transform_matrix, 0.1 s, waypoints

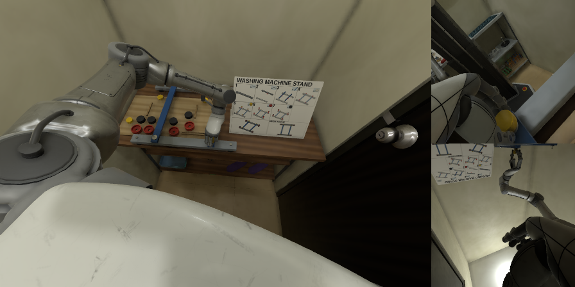R 81 -291 192, 44 -35 82, 52 85 9, 104, tips 9 -10 133, 25 112 135, 7 113 135, -11 113 131. L 498 204 78, -1 0 -100, 100 9 -1, 28, tips 15 -29 134, 26 -74 135, 6 -73 135, -11 -47 60. Base. Camera 117 25 719, 49 20 -85, 38 -93 0
right matrix: 0.733 0.515 0.445 0.081 -0.385 0.853 -0.354 -0.291 -0.562 0.088 0.823 0.192; gripper: 0.104; thumb: 0.009 -0.010 0.133; index: 0.025 0.112 0.135; middle: 0.007 0.113 0.135; ring: -0.011 0.113 0.131
left matrix: -0.091 0.996 -0.005 0.498 0.996 0.091 -0.001 0.204 -0.001 -0.005 -1.000 0.078; gripper: 0.028; thumb: 0.015 -0.029 0.134; index: 0.026 -0.074 0.135; middle: 0.006 -0.073 0.135; ring: -0.011 -0.047 0.060
base: 0.000 0.000 0.000

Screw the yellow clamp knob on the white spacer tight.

right matrix: 0.733 0.515 0.444 0.081 -0.385 0.853 -0.352 -0.290 -0.560 0.088 0.824 0.192
left matrix: -0.103 0.995 -0.004 0.497 0.995 0.103 0.002 0.205 0.002 -0.004 -1.000 0.079; gripper: 0.014; thumb: 0.015 -0.035 0.133; index: 0.025 -0.070 0.135; middle: 0.006 -0.070 0.134; ring: -0.012 -0.046 0.060
base: -0.001 0.000 -0.001
